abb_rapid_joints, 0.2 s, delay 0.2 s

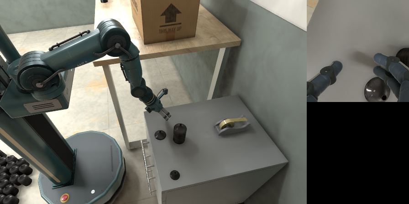R joints 55 -67 69 105 -164 22 -122, 531 -58 62, 47 -1 -88, 40 -89 22, 39, tips 0 -27 122, 10 26 123, -10 26 123. Torso joints 613. Camera 393 -600 739, 11 68 -72, 98 -20 -4
MoveAbsJ [55.2,-66.9,68.8,104.8,-164.2,21.8,-121.6], vmax, fine, tool0;
g_MoveTo 39.4;
Set_thumb [0.0,-27.3,122.3];
Set_index [9.7,26.5,123.0];
Set_middle [-9.7,26.5,123.0];
Set_torso [613.4];

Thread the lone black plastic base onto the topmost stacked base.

MoveAbsJ [66.4,-72.5,68.7,106.6,-160.2,23.0,-121.9], vmax, fine, tool0;
g_MoveTo 39.8;
Set_thumb [0.0,-27.6,122.4];
Set_index [9.7,26.3,123.2];
Set_middle [-9.7,26.3,123.2];
Set_torso [616.5];
